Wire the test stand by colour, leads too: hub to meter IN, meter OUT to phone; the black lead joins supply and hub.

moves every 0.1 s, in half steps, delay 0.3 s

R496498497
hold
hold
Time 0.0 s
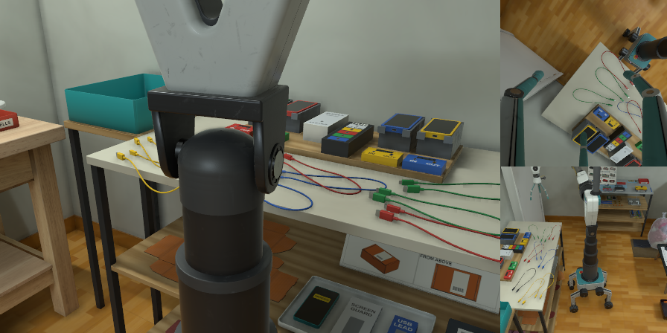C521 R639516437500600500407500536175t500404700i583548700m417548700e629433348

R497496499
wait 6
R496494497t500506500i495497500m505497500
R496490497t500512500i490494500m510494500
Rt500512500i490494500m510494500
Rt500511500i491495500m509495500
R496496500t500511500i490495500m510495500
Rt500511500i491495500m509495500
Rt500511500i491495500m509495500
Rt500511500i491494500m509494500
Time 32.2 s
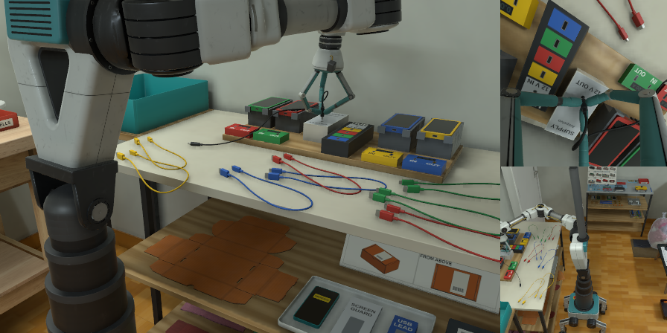C521 R549584554495600504416494554007t500490667i508505667m492505666e551503459

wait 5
R497496499
hold
hold
R496496497499498503500
R496498497498498505500
R496502497
R496506497
R497506499
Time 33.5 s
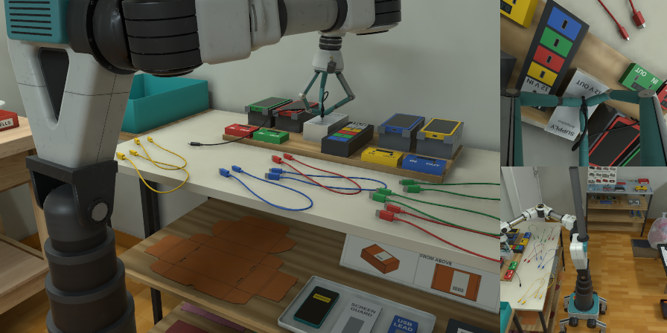C521 R549584554494600504416493554007t500490667i508505667m492505666e551503459

R497504499
R497502499
hold
hold
R497504499
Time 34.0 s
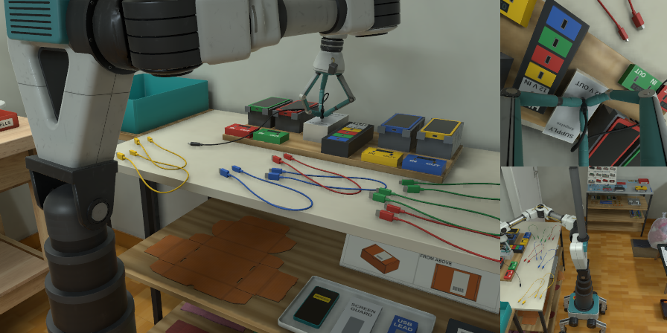C521 R548585554493600504416492553007t500490667i508505667m492505666e551504459

R497508499
R497510499
R496512497i495497497m504497498
Rt500505498i495496497m505496498
Ri494496497m506496498
Rt500506497i493495496m507496497
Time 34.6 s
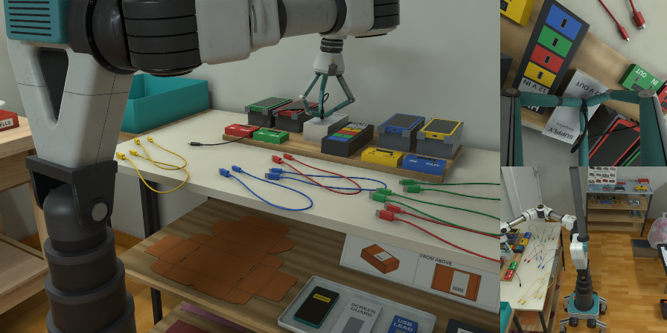C521 R548586554493600504416492553007t500491666i508505667m492505666e551505459

R497508499
hold
Rt500506497i492495496m508495497
Rt500507497i492494496m508495496
hold
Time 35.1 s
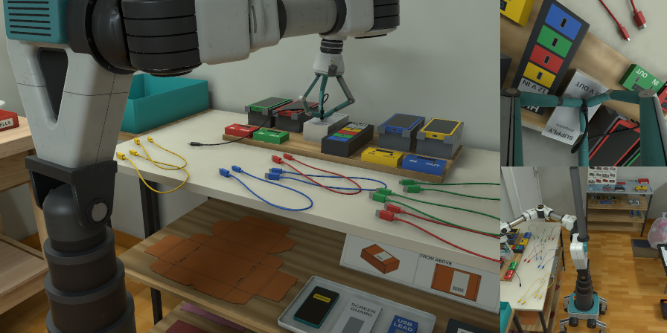C521 R548586554493600504416492553006t500491666i508506666m492505665e551505459

R498508496500500504500i491494496
R498510496502500508500
R501512497506500511500
R501514497506500512500
R499514498506500511500
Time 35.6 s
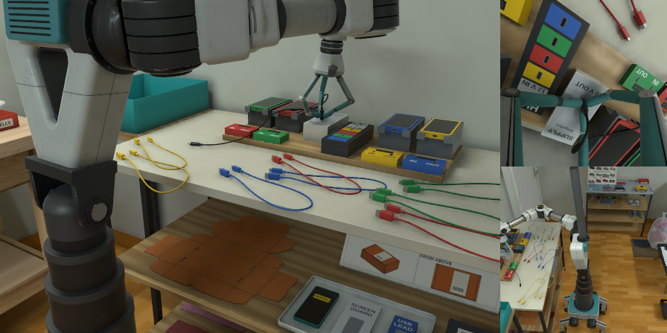C521 R548587554492600504416491553006t500491665i508506666m492505665e551505459

R498514496502500508500
hold
hold
hold
R497514499
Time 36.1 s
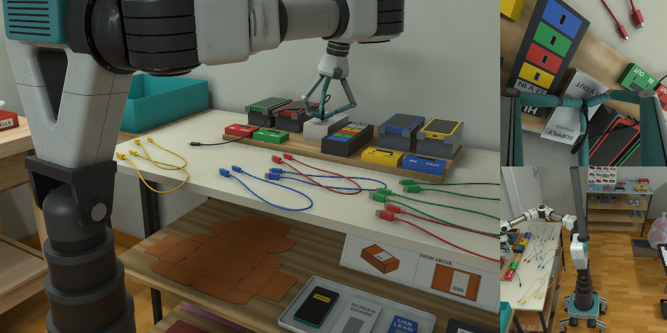C521 R548587554485598508417482553006t500492665i508506666m492505665e553507457

R497518499501500502500t500507497i491493495m509494496
R496520497
R498520496
R496520497t500508497i489493495m510493496
Rt500508496i488492494m511493495
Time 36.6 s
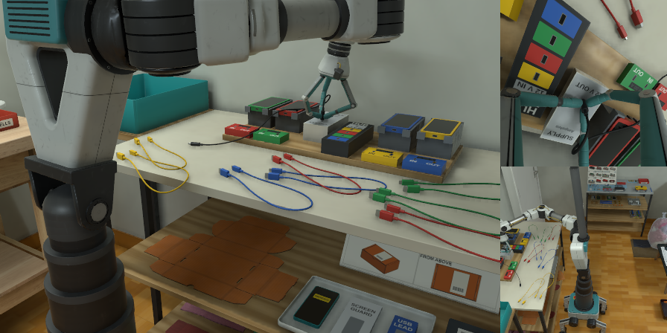C521 R548587555484598509417482553006t500492665i508506666m492505665e553508456

Rt500509496m511492495
hold
Ri487491493m512492494
hold
hold
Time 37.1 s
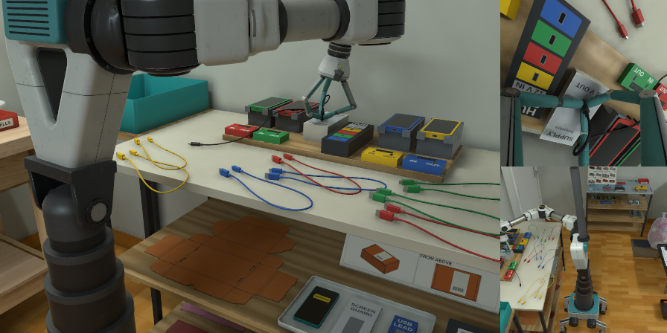C521 R548588555483598509417481552006t500493664i508506665m492506665e553508456

R498520496504500507500
R498524496508500511500
hold
Rm513491494
R497520499499500503500m513491493
Rm512491494
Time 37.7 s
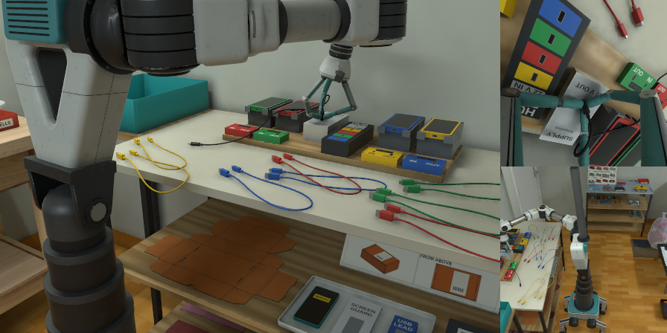C521 R548588555481597512418477552005t500493663i508507665m492506665e554509455

hold
hold
R496518497t500507498i488491494m511492495
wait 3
R496510497
R496504497
R496502497
Rt500506498i489492494m510492495
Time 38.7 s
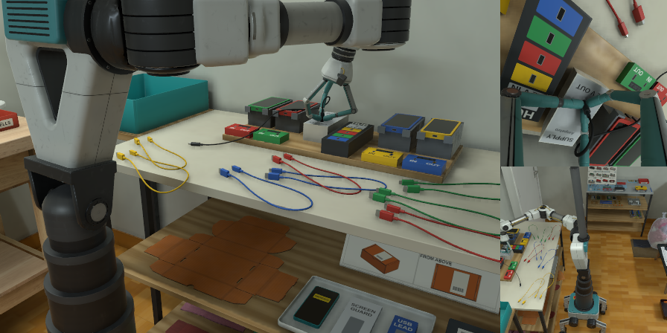C521 R548589555479597514418475552005t500494663i508507666m492506665e555510454

R496502497t500502500i494494496m506495497
R496502497t500494502i502499499m498500500
R496502497t500489503i507502501m493503501
R496500497t500494503i503500501m496501501
R496488497t500493501i507503501m493503501e499492503
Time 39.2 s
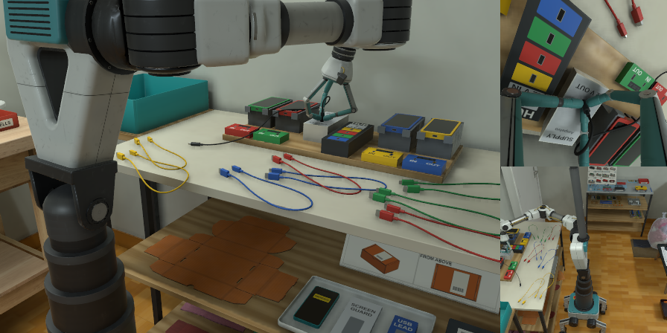C521 R548588555478597513418475552006t500493665i508507667m492506666e555510453

R496478497t500490502i506503500m494503501e499486498
R496460497i505503500
R495444496t500498500m498501500
R494426492t500496500i505503500m495503500
R492416489t500497500
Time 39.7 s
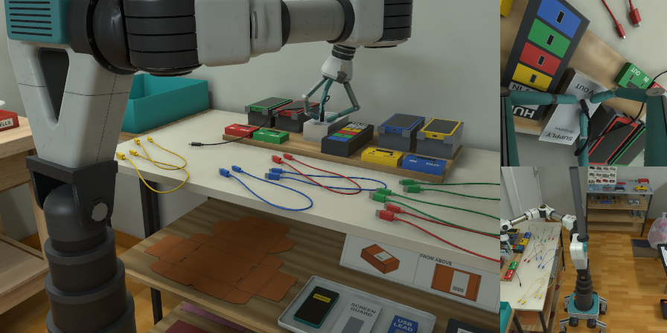C521 R548586554478597513418475552030t500477668i518510667m482510668e555507453

R491414487i503502500
R489426488e500466491
R492452493
hold
hold
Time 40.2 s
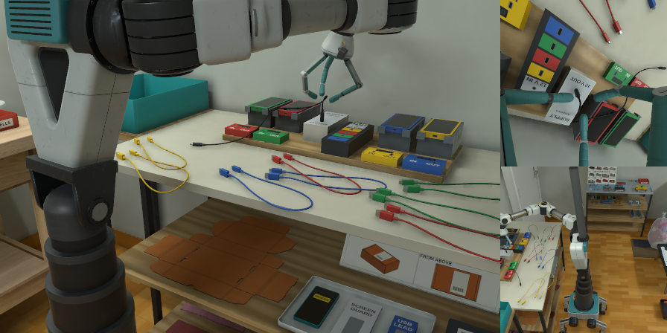C521 R547569552478597513418475552040t500474668i523513667m477513668e556500450

R497498499
hold
R492498497500502500500t500503500i498499500m503498500
R465500498497510499500t500505500i496498500m505497500
R430504496492522497500t500505500i496498500
R392508496488534495500t500503498i497498498m503498498
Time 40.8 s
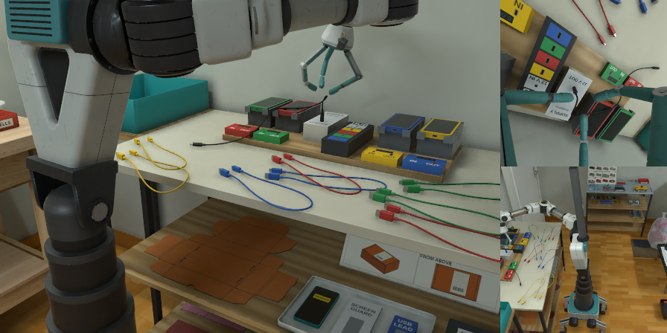C521 R546567552478597513418475552040t500474668i523513667m477513668e556499450

R367510495486544494500t500508495i490494495m509495495e483482524
R352514494486548494500t500500501i499499500m500500501e476476535
R350514493487550496500t500498502i502501502m498501502
R350514493487550496500
R350514493488552495500
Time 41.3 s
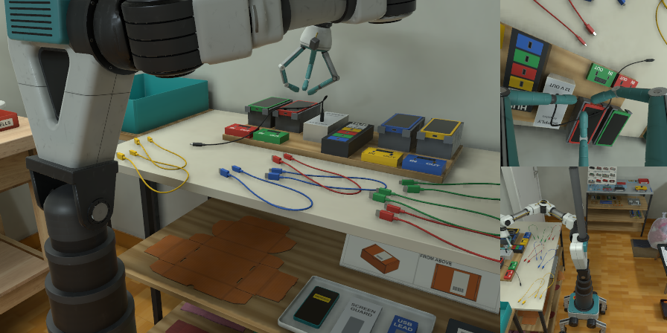C521 R531568551482598511429480567024t500482665i516509665m484509665e554497452

R352514494489552492500e447478566
R350514493489552492500e438478571
R351514495489550492500e428476574
R352516494492550493500e420482576
R364518494494548492500e421484569
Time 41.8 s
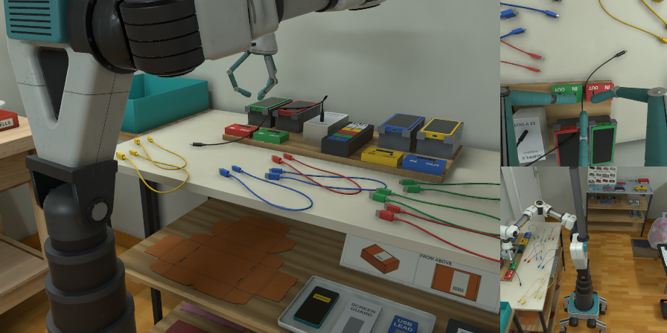C521 R498572551490599506459490591028t500480667i518510667m483510667e546492464

R382522494494544492500
R416530494495534494500
R446534496496524497500
R474526498
hold
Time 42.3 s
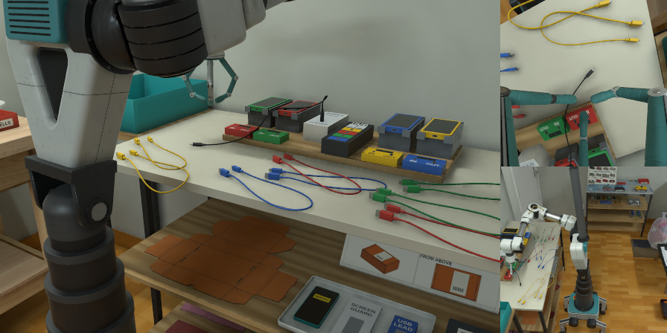C521 R468576550498600502494498600028t500480667i518510667m483510667e529487481

hold
hold
hold
R497498499
hold
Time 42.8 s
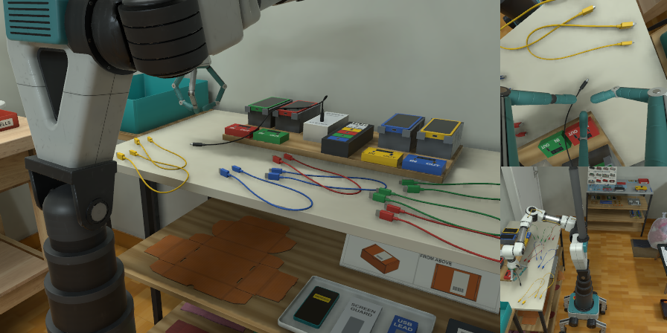C521 R462581550500600500505500600028t500480667i518510667m483510667e524488485

hold
R504530503501508497500
R510560506501514497500
R511576508500516500500e500538509
R511568508500516500500
R505542504
hold
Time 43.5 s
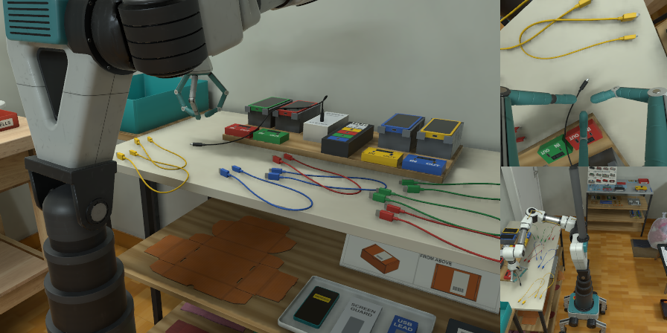C521 R463587550500600500510500600028t500480667i518510667m483510667e524491485

hold
hold
hold
hold
hold
R486524494
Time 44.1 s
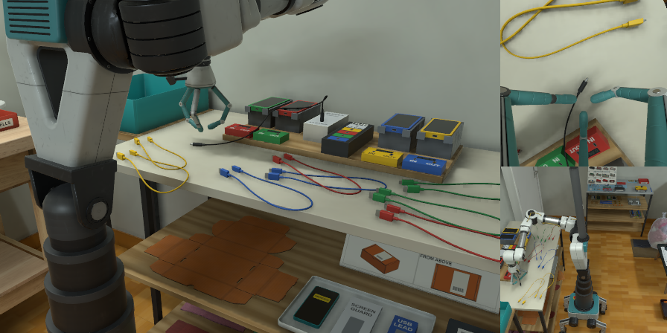C521 R464595551500600500515500599028t500480667i518510667m483510667e524495487

R477548490
R476562488
R485554492
R491536496
hold
hold
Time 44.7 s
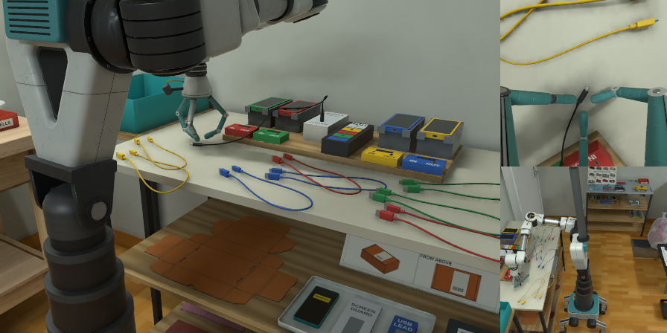C521 R461604550500600500515500599028t500480667i518510667m483510667e522501489

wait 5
R497500499
hold
R497502499t500503500i498499500m502499500
Rt500508500i493496500m507496500
Rt500501500i499500500m501499500
Rt500503499i496498498m504498498
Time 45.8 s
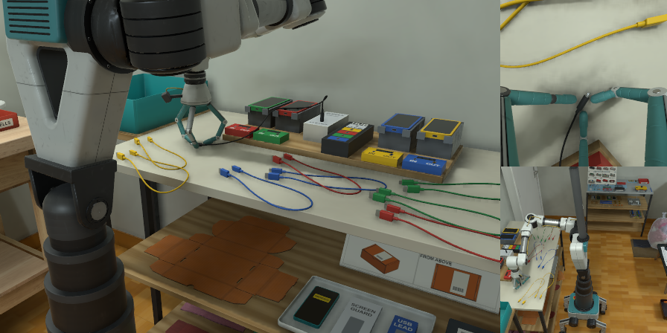C521 R461606550500600500515500599027t500480667i517510667m483510667e522502489

Rt500504498i495497497m505497497
Ri495497498
Rt500503499
Rt500503499i498498500
R497500499
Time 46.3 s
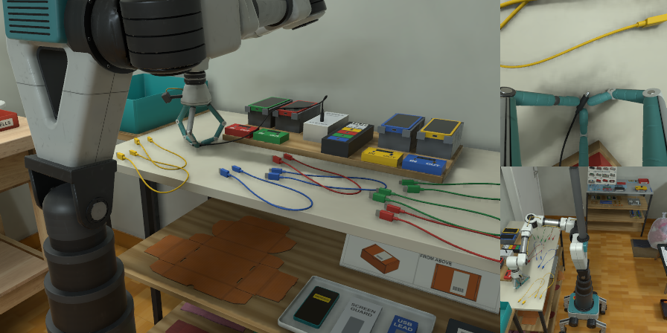C521 R461607550500600500515500599014t500486666i511507665m489507666e522502489

Rm503497499
hold
hold
hold
hold
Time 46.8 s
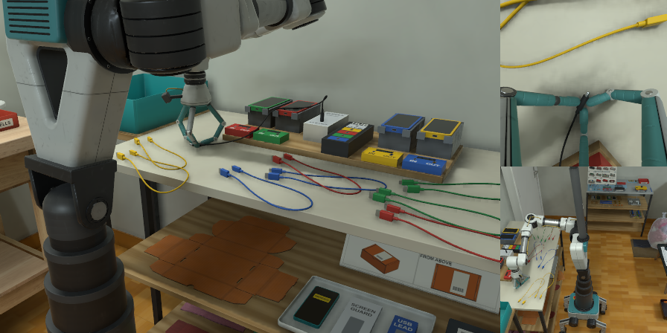C521 R461607550500600500515500599012t500487666i510506666m490507666e522502489

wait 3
Ri499498500m501497499
hold
hold
R509466495500492500500
R528434490500482500500
R571420476500468500500
R608430460500456500500e587458425
R637450451500448500500e598472411
R646462446500444500500e598480399
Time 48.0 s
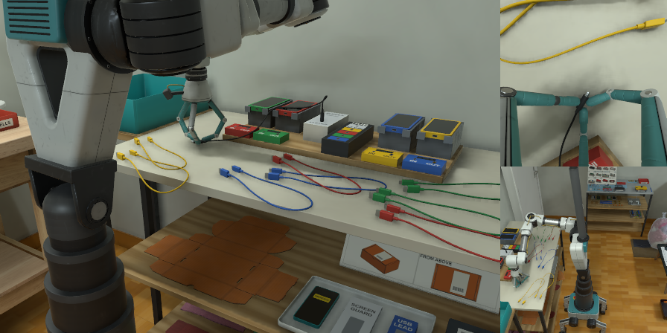C521 R463602549500600500511500599012t500486666i510506666m490506666e524500487

R649468445498444501500e590490396
R649472445497444499500e582496394
R650472446499442498500e571498395
R650474446499442498500e565500391
R650474446499442498500t500504498i500498499m501497499e555502394
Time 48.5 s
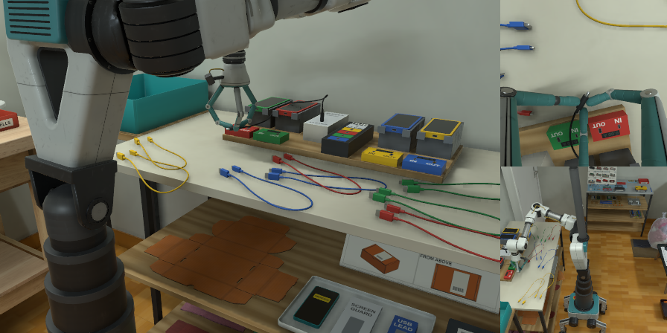C521 R494590537499600501470499595012t500486666i510506666m490506666e548493462

R648476445499442498500e547504396
R639484450499444498500
R624496453499448498500
R587520468499458498500
R547538482499470498500
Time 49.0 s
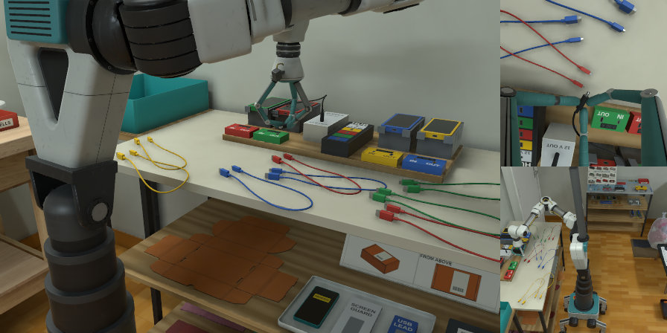C521 R525585526499600500435499576012t500486666i510506666m490506666e558493442

R517534493
hold
hold
hold
hold
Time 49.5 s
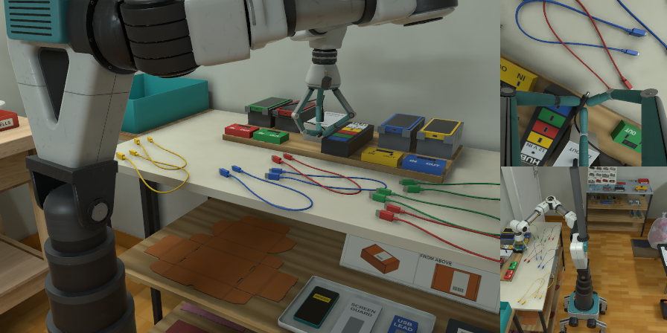C521 R543590519499600500416500554012t500486666i510506666m490506666e562498431

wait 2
R496510500
R493522499502502499500
R496532500e500510504
R496532502e500510504
R501528506i498498499m503498499
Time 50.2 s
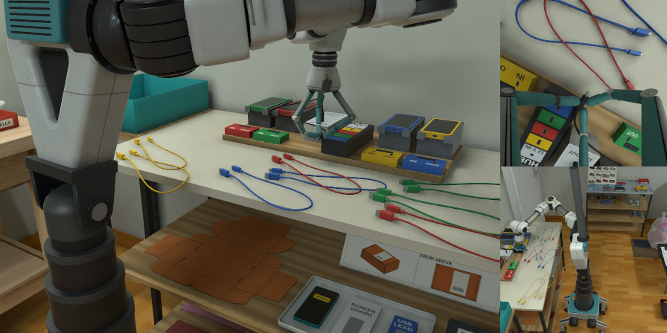C521 R543591519500600500416500554012t500486666i510506666m490506666e562498432

R502524508
R502514508
hold
Rt500502500m501499500
Rt500501501m500499501
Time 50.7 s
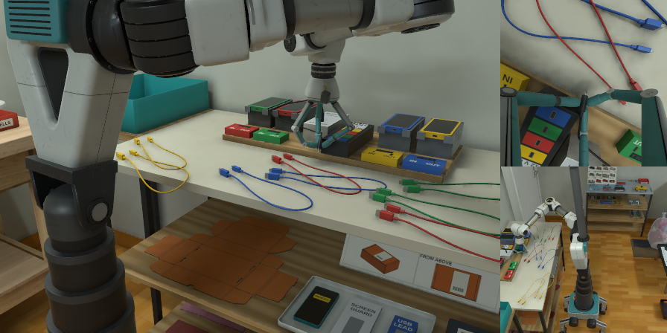C521 R543598520500600500416500555009t500489665i510506666m492505665e562501434

hold
Rt500502500i498498499
hold
R499496498500498500500i497498499m501499499
R494488492498486501500
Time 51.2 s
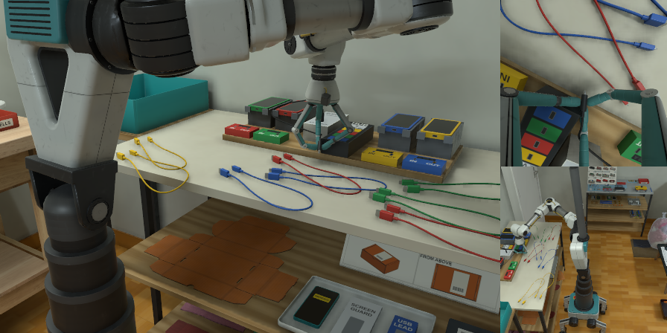C521 R543599521500600500416500555009t500489666i510506666m492505666e562501434

R487478489498470501500
R485474488498454501500
R485476492500444500500
R486482498500432500500e500496500
R487484505500422500500e498494505
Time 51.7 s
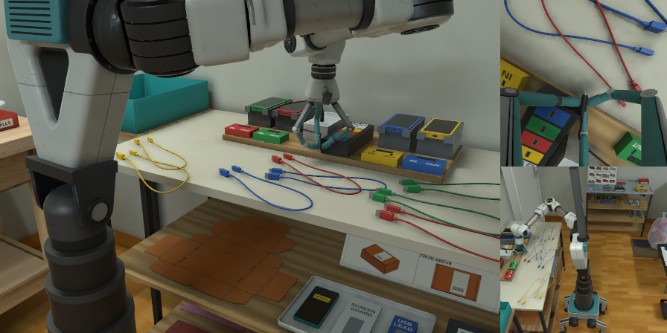C521 R542597519500600500411500545008t500489667i509507667m492505666e562500433

R486486507500414500500e497498508
R486486507500412500500t500503499i497497499m502499500e497500508
R486486507500410500500m502498499e497500508
R486488507500410500500i496496498m503498499e497500508
R491494509500410500500t500504498e497502508
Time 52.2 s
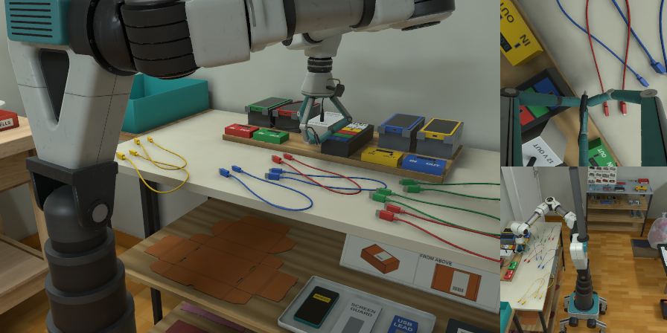C521 R540593520500600500400500490008t500489667i509507667m492505666e562499433

R495500512500412500500e497504511
R498504513500412500500e498510510
R498506514500412500500e498510510
R500506513500412500500e498510510
R500506513503416501500e497506511
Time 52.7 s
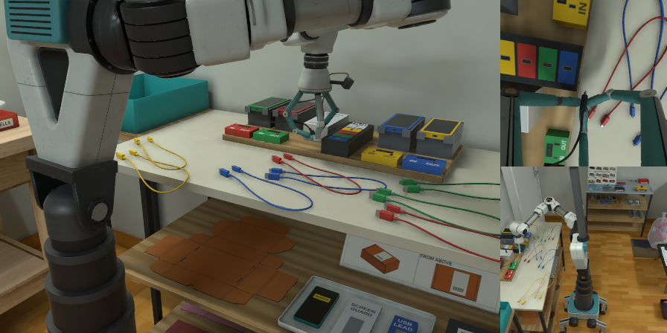C521 R538592522500600500424500435006t500490667i509506667m494504666e561499435

R498506510503428501500e497506508
R501504506502444499500e500512504
R510506497500464500500t500503499m501499500
R519506490500480500500t500502499i497497499
R525504487i498496499m501500500
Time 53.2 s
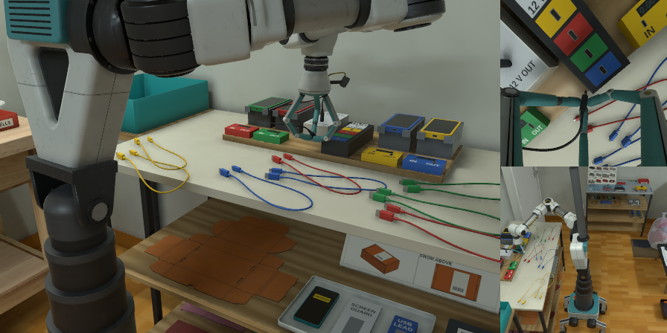C521 R539594525499600500479500402006t500490667i509506667m494504666e561500438

R523502488t500503499i500495499m502500499
R514502493500504500500t500504499i499495499m502499499
R509502495500506500500t500503499
R509500495500510500500i502497500m501500500
R509500495500510500500t500502499m499501500
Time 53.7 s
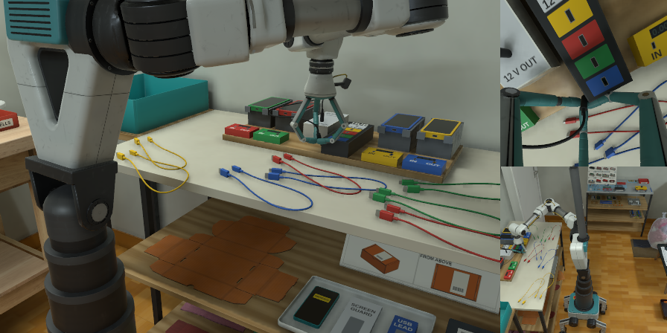C521 R542595523499600500495500400004t500490667i505507666m494503666e562502435

R506500495500510500500i503498501m499501501
R506500495500510500500t500502499
R506500495500512500500t500502499m499501501
R508500494500512500500
R508502494500512500500
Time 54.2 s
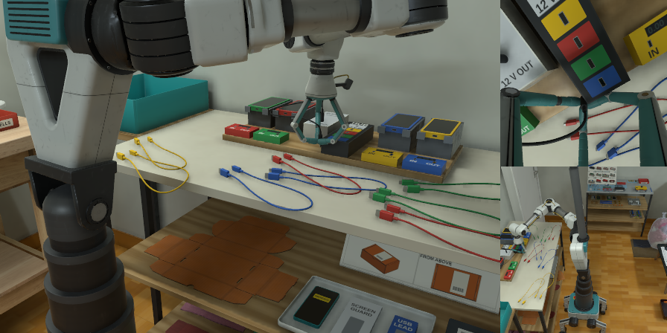C521 R542596523500600500490500400005t500489668i505506666m494503666e562502435

R507502492498512501500t500504498i501498500m501500499e500498500
R505502493499512503500t500506497i500497499m503499498e500498500
R503500494501512502500t500507497i499496499m503498498
R503500494500512500500m503498499
R505500493500510500500
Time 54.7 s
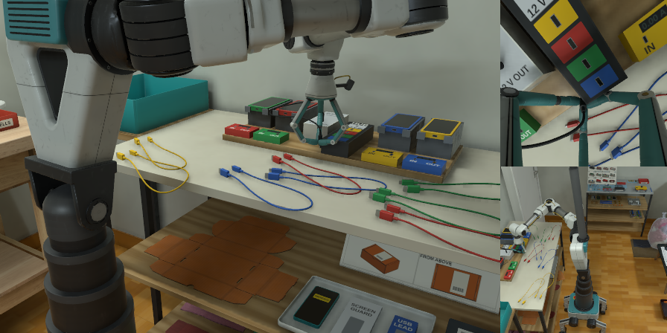C521 R543596523500600500483500402007t500487668i505506666m493504666e562502435

R505500493500510500500m501500500
R504502491500510500500t500506497i500497499
Rt500505498m500501500
R505500493500506500500i501497500m499501500
Rm501500499
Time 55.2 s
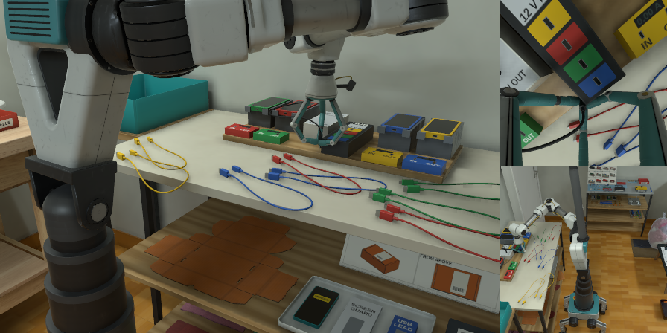C521 R543596523500600500476500403005t500487668i505506666m495503666e562502435

Rt500505498i499498499m504498498
Ri498498499m504497498
hold
Ri499499499m503498498
hold
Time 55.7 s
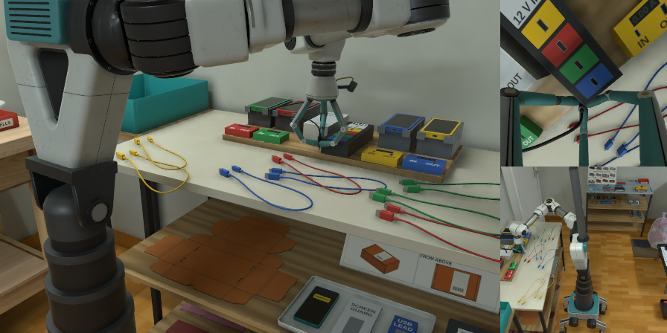C521 R543597522500600500474500403007t500488668i506505667m492505667e562502434

R499498498t500504498m502499499
Ri500499500
R499498498500500500500
R497494499
R488480495500502500500
R478460493
R476432492
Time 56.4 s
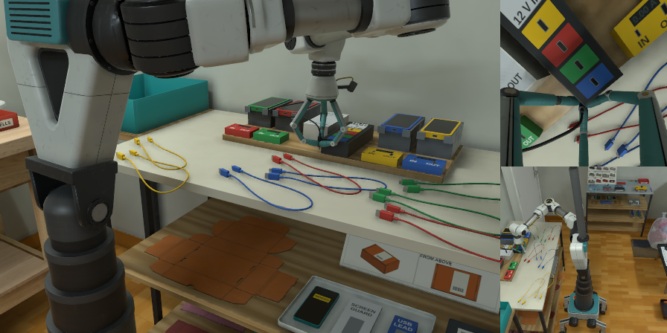C521 R543597522500600500474500403007t500488668i506506667m492505667e562502435

R479410495500506500500e497462490
R497400506502528499500t500503499e495454494
R515400519504550498500e494458497
R530410532506570499500e491462505
R541422540506580499500t500502499i500499500m501499499
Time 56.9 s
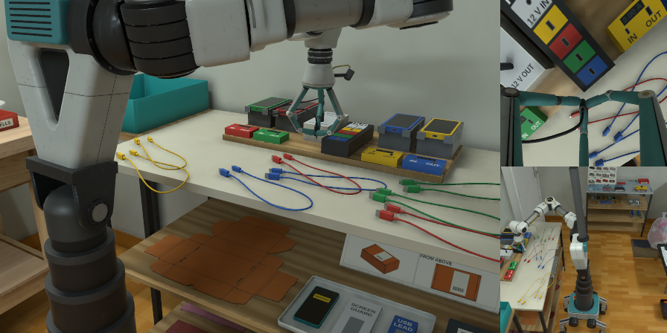C521 R540587521500600500473500404007t500488668i507506667m493505667e562498433

R547436543506586499500
R551450546508586498500
R556466552509586500500i500499500m500499500e487488527
R560480554512586501500e489492531
R561494556512586501500e488498533
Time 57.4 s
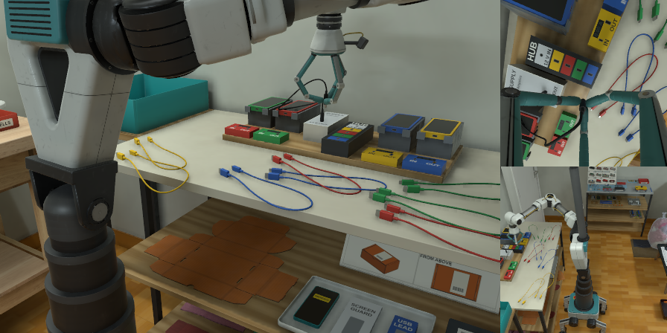C521 R549567529502600504425504434008t500488669i507506667m493505667e559488436

R561506556512586501500
R559520553511586503500
R556530552513584502500i501499500
R552538547513578504500i501498500e490524537
R543542539513572502500
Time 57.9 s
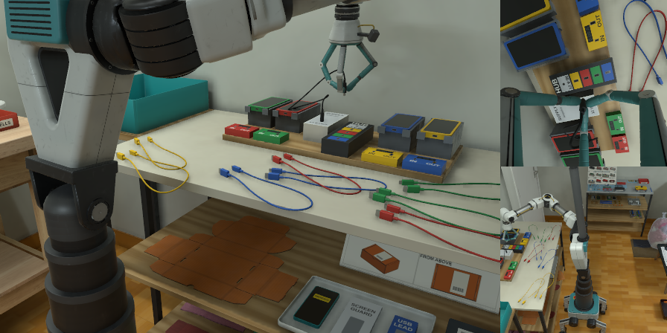C521 R561565540505599509401506488008t500488669i507506667m492505667e557487441

R530542527511558503500t500503498i499498499m501499499
R517542516508542503500
R506528508505524502500
Rt500504498i498498499m502498499
Ri497497498m503498498
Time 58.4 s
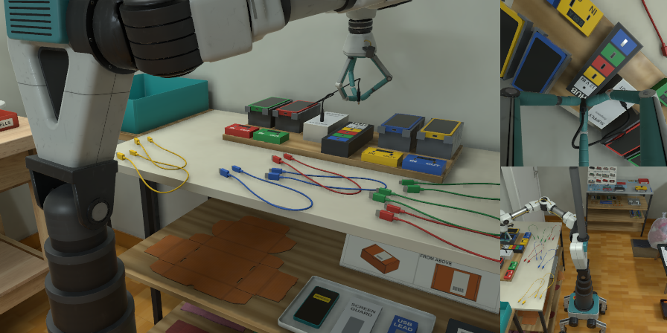C521 R573573550508599513410502545008t500488669i509506667m492505667e555492449

R497498499
Rm502498499
Ri498498499
hold
hold
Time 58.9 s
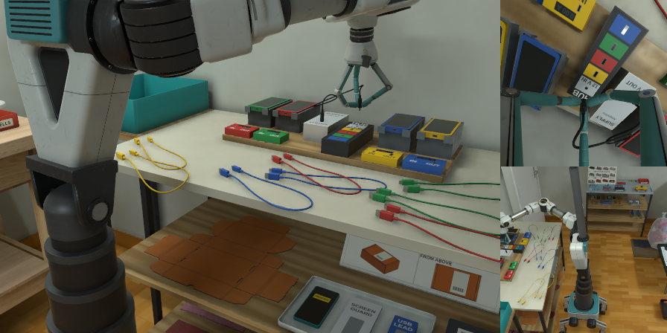C521 R574577551509599514416500554007t500489668i508506667m493505667e555494449

R495514498495500507500t500503498m501499499
R493532499490500512500
R494542501490500515500
R496538500490500512500
R495528498t500504498i497497499m503498499
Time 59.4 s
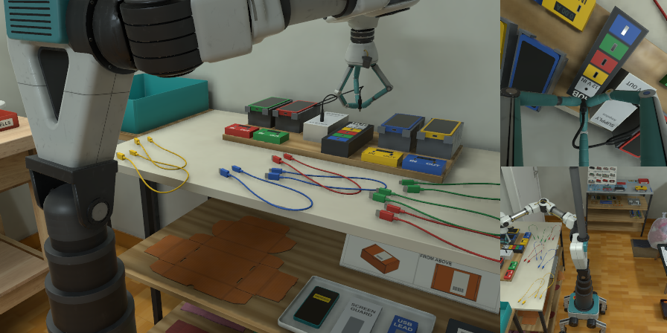C521 R574580551505599512416498554007t500489668i508506667m492505667e555496452

R496522497497500504500
R497512499498500501500
Rm502498499
Rt500503498i498498499m501499499
Rt500503499i499498499
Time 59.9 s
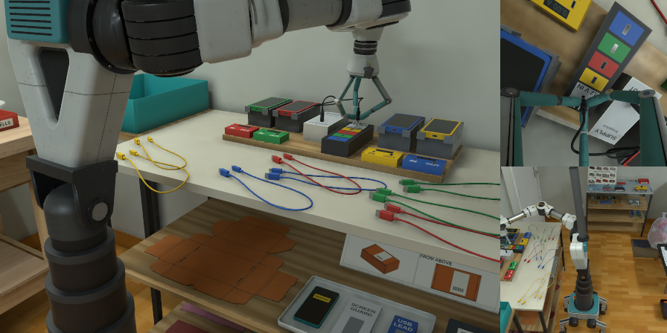C521 R573587551500600508416495554007t500489668i508506667m493505667e553501456

Rm501499500
hold
hold
R496498500496500502500t500502498m501499499
R496500500495500503500t500502499
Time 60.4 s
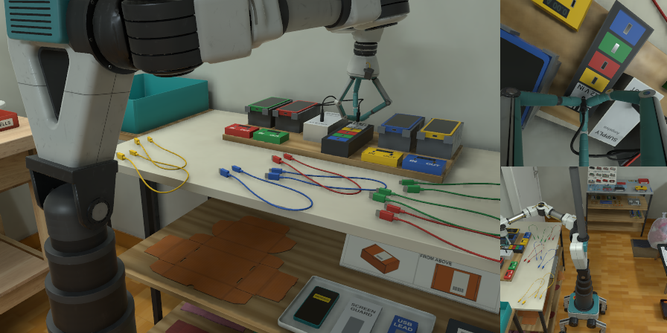C521 R573587551500600507416496554008t500489668i509506667m492505667e553501456

R496504500i499498500
R497506499i499498499e492502515
R498504496t500503498e496500509
R497504499e496504509
hold
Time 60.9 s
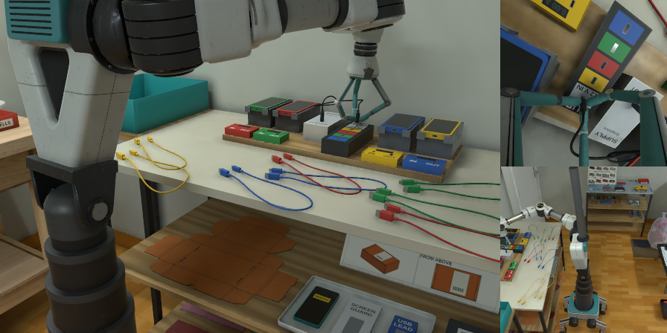C521 R573588551498600505416496554008t500489668i509506668m493505667e552501458

Ri498498499m502499499
Rt500504498i497497499m503498499
Rt500505497i496497498m504497498
hold
hold
